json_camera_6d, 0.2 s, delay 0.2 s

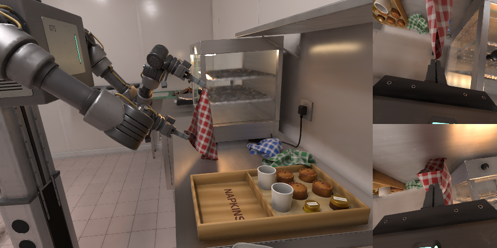R -4 52 951, 83 42 37, -27 -28 92, 2. L 65 -166 938, 85 50 16, 0 -30 95, 1. Base. Camera 456, -7 -95 -30
{"right": {"position": [-0.004, 0.052, 0.951], "rotation": [-0.493, 0.863, 0.111, -0.275, -0.276, 0.921], "gripper": 0.002}, "left": {"position": [0.065, -0.166, 0.938], "rotation": [-0.520, 0.816, 0.253, -0.001, -0.297, 0.955], "gripper": 0.001}, "base": [0.000, 0.000, 0.000]}

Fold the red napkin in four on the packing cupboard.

{"right": {"position": [-0.003, 0.039, 0.878], "rotation": [-0.514, 0.848, 0.128, -0.228, -0.279, 0.933], "gripper": 0.000}, "left": {"position": [0.056, -0.166, 0.946], "rotation": [-0.520, 0.816, 0.254, -0.002, -0.298, 0.955], "gripper": 0.003}, "base": [0.000, 0.000, 0.000]}
